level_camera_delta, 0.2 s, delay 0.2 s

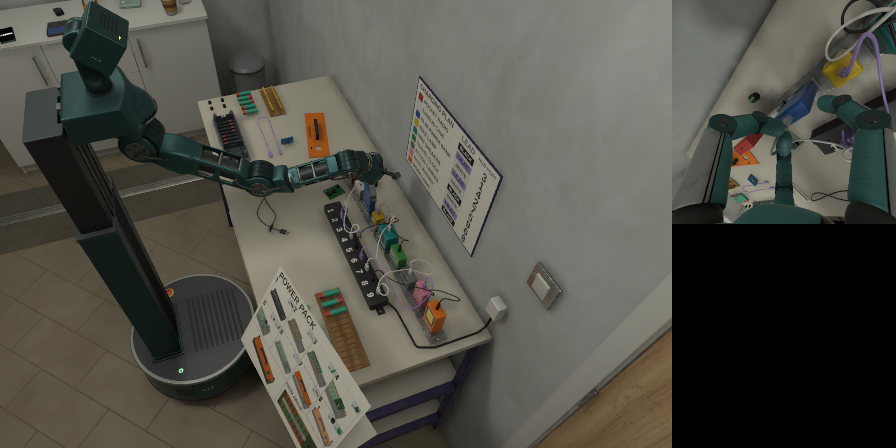R 132 1157 1137, 15 94 31, -80 30 -52, 31, tips 0 -9 136, 45 26 152, -9 5 136. Base. Camera 1298, 1 77 64, 100 -1 0

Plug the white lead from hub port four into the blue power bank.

R501513499499500501485t500503498i500500500m505496497 B500500500
